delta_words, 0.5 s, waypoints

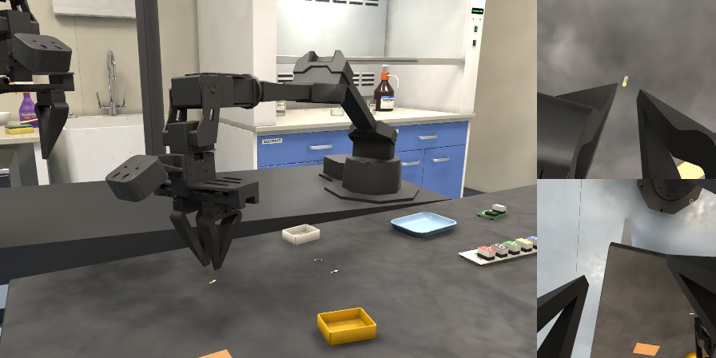R -319 103 549, 1 100 -3, 58 2 81, 66. L -73 226 500, 6 100 -4, 77 -7 -63, 18. Camera 259, 0 24 97, 100 0 0

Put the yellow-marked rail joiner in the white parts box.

R right 0 cw 1 tipleft 1 L left 1 down 20 away 1 cw 1
